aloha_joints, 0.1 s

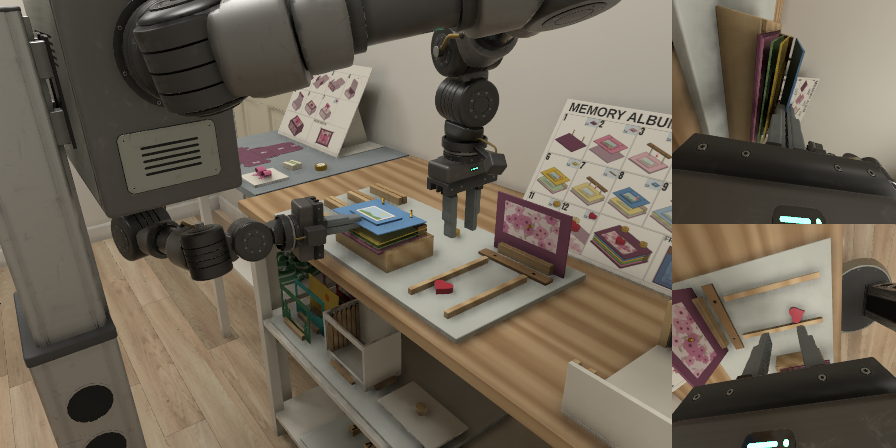R joints 103 32 -119 113 -66 2 79, 479 -237 133, 0 0 -100, -100 0 0, 36. L joints -2 1 -76 105 68 -7 77, 403 -32 92, 99 -15 -6, 6 0 100, 1. Torso joints 788. Base. Camera -115 -812 512, 47 78 -41, 84 -54 -5
[-0.037, 0.013, -1.327, 1.840, 1.192, -0.126, 1.342, 0.01, 1.794, 0.558, -2.070, 1.969, -1.149, 0.031, 1.375, 0.33, 0.788, 0.000, 0.000, 0.000]

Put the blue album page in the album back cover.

[-0.038, 0.012, -1.324, 1.838, 1.191, -0.133, 1.341, 0.00, 1.794, 0.558, -2.070, 1.969, -1.149, 0.032, 1.375, 0.33, 0.788, 0.000, 0.000, 0.000]
